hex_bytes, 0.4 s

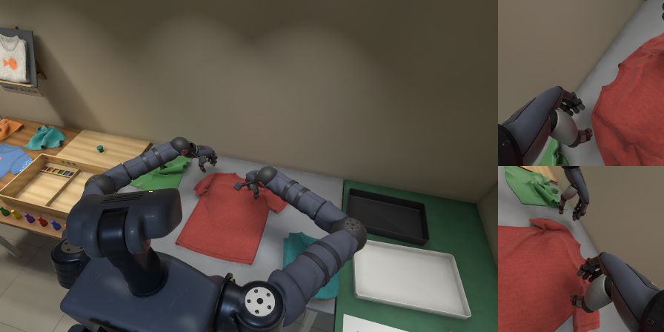R 1 913 730, 0 100 0, -35 0 94, 37, tips 15 21 124, 21 73 125, 4 73 126, -13 74 122, -28 75 109. L -197 930 893, 1 100 2, -63 2 -77, 40, tips 15 -19 124, 21 -74 126, 4 -74 126, -13 -75 122, -28 -77 110. Base. Camera 1020, -1 72 69, 100 2 0

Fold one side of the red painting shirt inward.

BF06CD81F8067FE55E9477FF7E980080080C80080080E80180080C80080C8138008038F07F27B87F38DF8F88078117F98017E88007FF7E58017FF7ED800800800800800800800
